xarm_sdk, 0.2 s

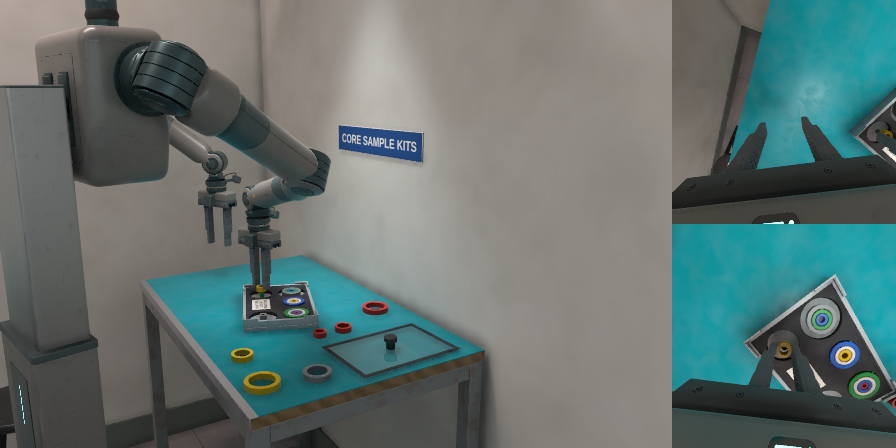R 514 148 53, 0 -1 -100, 21 -98 1, 28. L 542 421 129, 0 0 -100, 26 -97 0, 64. Camera -435 -1243 612, 65 73 -22, 74 -67 -1
right.set_servo_cartesian([513.6, 148.0, 53.4, 179.6, 0.0, 12.0])
right.set_gripper_position(186)
left.set_servo_cartesian([541.6, 421.3, 128.7, 179.9, 0.0, 14.9])
left.set_gripper_position(426)

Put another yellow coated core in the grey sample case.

right.set_servo_cartesian([513.7, 149.0, 42.2, 179.6, -0.1, 12.0])
right.set_gripper_position(109)
